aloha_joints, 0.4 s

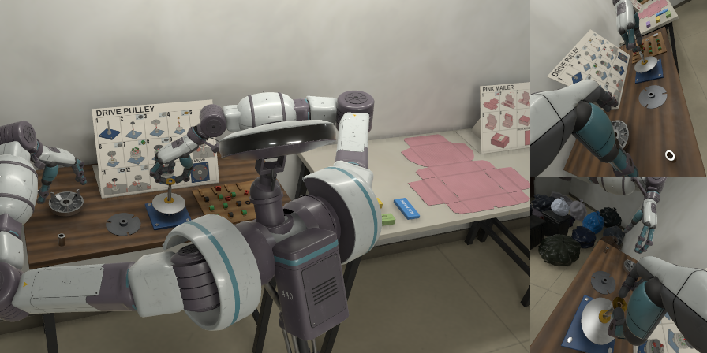R joints 124 53 -102 113 95 -42 -8, 670 -92 140, 1 5 -100, 42 91 5, 13, tips 24 34 133, 26 79 136, 9 55 86. L joints 86 42 -42 88 90 -85 -43, 783 217 153, 0 0 -100, -23 97 0, 119, tips 21 14 152, 30 -130 153, 6 -130 155. Torso joints 423. Camera -622 759 1326, 58 -57 -59, -62 -77 13
[1.499, 0.736, -0.730, 1.528, 1.563, -1.484, -0.744, 1.00, 0.021, 0.014, 0.152, 0.030, -0.130, 0.153, 0.006, -0.130, 0.155, 2.157, 0.932, -1.788, 1.980, 1.663, -0.729, -0.142, 0.11, 0.024, 0.034, 0.133, 0.026, 0.079, 0.136, 0.009, 0.055, 0.086, 0.423]

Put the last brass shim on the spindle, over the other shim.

[1.502, 0.737, -0.729, 1.531, 1.564, -1.485, -0.741, 1.00, 0.021, 0.013, 0.152, 0.030, -0.130, 0.154, 0.006, -0.130, 0.155, 2.143, 0.927, -1.817, 1.974, 1.645, -0.693, -0.147, 0.07, 0.024, 0.036, 0.132, 0.026, 0.076, 0.135, 0.009, 0.055, 0.086, 0.421]
